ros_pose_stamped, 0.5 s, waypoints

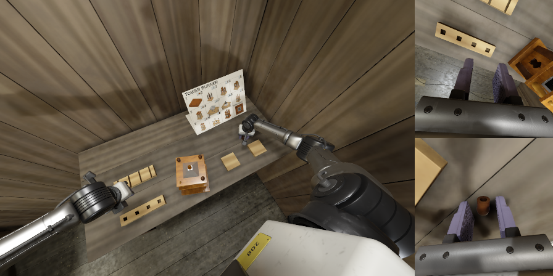R 387 -514 812, 0 0 -100, 73 69 0, 36. L 441 166 1093, 21 0 -98, -1 -100 0, 32. Base. Head -40 63. Camera 208 -41 1645, 35 -29 -89, -65 -76 0
right_pose: {position: {x: 0.3868, y: -0.5138, z: 0.8122}, orientation: {x: 0.396, y: 0.918, z: 0.001, w: 0.000}}
right_gripper: {position: 0.0359}
left_pose: {position: {x: 0.4410, y: 0.1663, z: 1.0927}, orientation: {x: 0.994, y: -0.005, z: 0.105, w: 0.000}}
left_gripper: {position: 0.0323}
base: {forward: 0.0000, left: 0.0000, turn_left: 0.000}
head: {pan: -0.701, tilt: 1.098}

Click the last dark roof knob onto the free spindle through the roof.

right_pose: {position: {x: 0.3869, y: -0.5137, z: 0.8121}, orientation: {x: 0.396, y: 0.918, z: 0.001, w: 0.001}}
right_gripper: {position: 0.0000}
base: {forward: 0.0000, left: -0.0001, turn_left: 0.000}
head: {pan: -0.700, tilt: 1.098}
